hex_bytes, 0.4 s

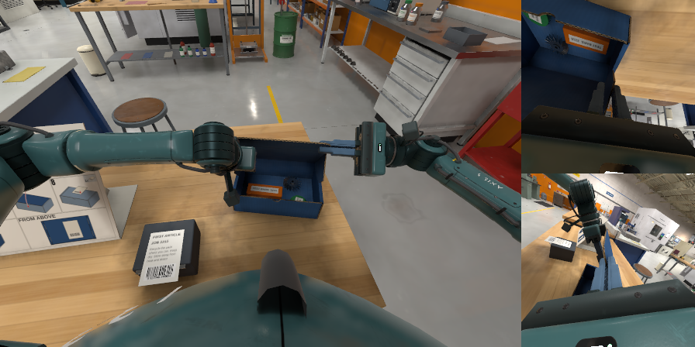R 141 299 359, -99 1 11, 8 -60 80, 3. L -60 380 385, 6 80 60, -100 1 9, 15. Base. Head 4 47. Camera 530, 0 73 68, 100 0 0

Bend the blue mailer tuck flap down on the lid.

8037F8807800800800FFF7F27FB7117F489680EDB4800800800800800
